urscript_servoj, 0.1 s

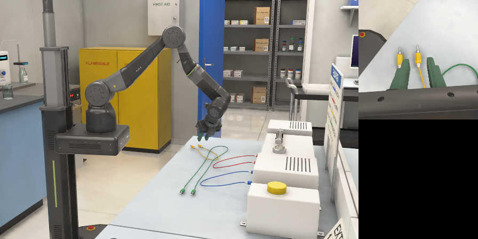R joints -1 60 74 36 71 43, 543 82 55, -30 55 -78, 88 48 0, 28. Torso joints 481. Base. Camera 637 -1873 598, -10 97 -22, 99 11 1
servoj([-0.0240, 1.0426, 1.2834, 0.6257, 1.2388, 0.7560])
rq_move(189)
set_torso([0.481])
set_base([0.000, 0.000, 0.0000])

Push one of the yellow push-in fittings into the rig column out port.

servoj([-0.0431, 1.0674, 1.3102, 0.6613, 1.1791, 0.7381])
